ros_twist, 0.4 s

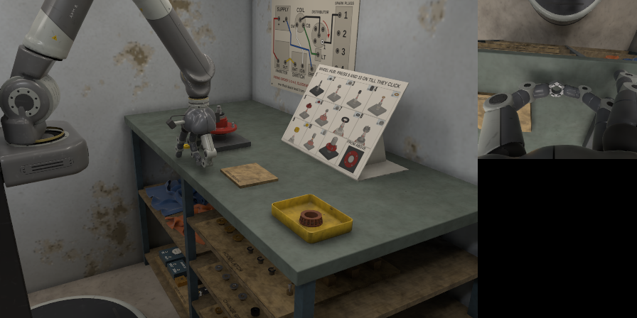R 492 -46 18, 0 1 -100, 4 100 1, 21, tips 0 -25 158, 30 108 169, 0 19 160, -30 108 169. Base. Camera -48 -1168 484, 48 80 -35, 85 -52 -1

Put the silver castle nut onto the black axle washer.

twist: {linear: {x: 0.059, y: 0.064, z: 0.130}, angular: {x: 0.00, y: -0.01, z: 0.60}}
gripper: {position: 0.006}
thumb: {thumb_x: 0.000, thumb_y: 0.000, thumb_z: 0.000}
index: {index_x: 0.000, index_y: -0.025, index_z: 0.013}
middle: {middle_x: 0.000, middle_y: 0.000, middle_z: 0.000}
ring: {ring_x: 0.000, ring_y: -0.023, ring_z: 0.013}
cmd_vel: {linear: {x: 0.000, y: 0.000}, angular: {z: 0.000}}
